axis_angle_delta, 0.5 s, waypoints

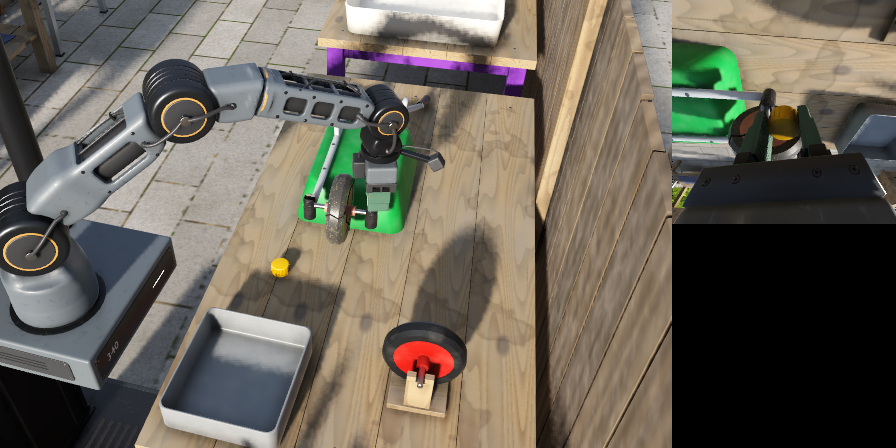R 544 330 194, 0 0 -100, 30 -95 0, 34. Camera 722 -634 1026, -19 71 -68, 96 27 1

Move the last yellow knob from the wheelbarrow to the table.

position: 2.7 -4.8 -9.3; rotation: 0.00 -0.01 -1.00 30.4; gripper: 2.4
